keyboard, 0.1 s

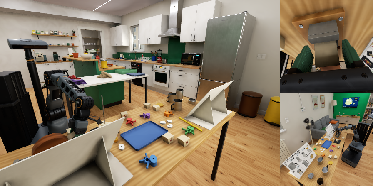R -338 432 574, -28 93 -23, 64 0 -77, 66. Base. Camera 1286, 0 32 95, 100 0 0

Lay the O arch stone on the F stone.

> d2 r7 w2
